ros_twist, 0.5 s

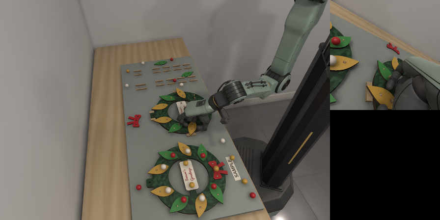R 400 288 883, 7 1 -100, 100 1 7, 21, tips 22 28 128, 22 85 131, 8 52 82, -14 50 73. Base. Camera 310 901 1636, 23 -65 -72, -95 -30 -3

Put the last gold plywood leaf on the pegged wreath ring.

twist: {linear: {x: 0.004, y: 0.000, z: 0.032}, angular: {x: 0.00, y: 0.00, z: 0.00}}
gripper: {position: 0.028}
thumb: {thumb_x: 0.000, thumb_y: -0.004, thumb_z: 0.000}
index: {index_x: 0.000, index_y: 0.000, index_z: 0.000}
middle: {middle_x: 0.000, middle_y: 0.000, middle_z: 0.000}
ring: {ring_x: 0.000, ring_y: 0.000, ring_z: 0.000}
cmd_vel: {linear: {x: 0.000, y: 0.000}, angular: {z: 0.000}}
